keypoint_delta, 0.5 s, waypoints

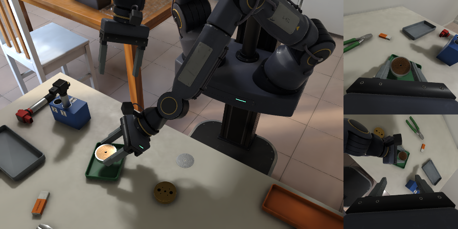R -134 460 635, -20 90 -38, -89 -33 -32, 79. L -172 639 512, -80 57 -19, -24 -1 97, 57. Camera 694, 0 70 72, 100 0 0

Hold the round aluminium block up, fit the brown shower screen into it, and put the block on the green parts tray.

R501500500499499501499500501 L490507500501499490497499510
